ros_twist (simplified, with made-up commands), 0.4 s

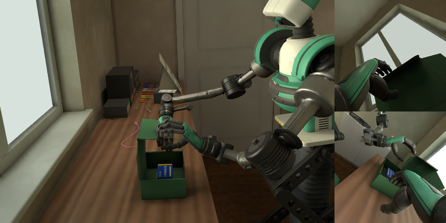R 486 -159 831, 2 37 -93, 5 93 37, 73, tips 15 2 124, 21 90 125, 4 91 125, -12 91 121, -27 90 108. L 512 17 945, 98 -3 -22, -22 0 -98, 58, tips 15 -10 124, 21 -83 126, 4 -83 125, -12 -84 122, -27 -85 109. Base. Camera 495 1090 1371, 0 -96 -30, -100 2 -5

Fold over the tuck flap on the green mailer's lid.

right_twist: {linear: {x: -0.002, y: 0.003, z: 0.047}, angular: {x: 0.00, y: 0.00, z: -0.02}}
right_gripper: {position: 0.070}
right_thumb: {thumb_x: 0.000, thumb_y: 0.000, thumb_z: 0.000}
right_index: {index_x: 0.000, index_y: 0.000, index_z: 0.000}
right_middle: {middle_x: -0.002, middle_y: 0.004, middle_z: -0.001}
right_ring: {ring_x: 0.000, ring_y: 0.000, ring_z: 0.000}
right_little: {little_x: 0.000, little_y: 0.000, little_z: 0.000}
left_twist: {linear: {x: -0.054, y: 0.038, z: 0.084}, angular: {x: 0.00, y: 0.34, z: 0.00}}
left_gripper: {position: 0.058}
left_thumb: {thumb_x: 0.000, thumb_y: 0.000, thumb_z: 0.000}
left_index: {index_x: 0.000, index_y: -0.003, index_z: 0.000}
left_middle: {middle_x: 0.000, middle_y: 0.000, middle_z: 0.000}
left_ring: {ring_x: 0.000, ring_y: 0.000, ring_z: 0.000}
left_little: {little_x: 0.000, little_y: 0.000, little_z: 0.000}
cmd_vel: {linear: {x: 0.000, y: 0.000}, angular: {z: 0.000}}
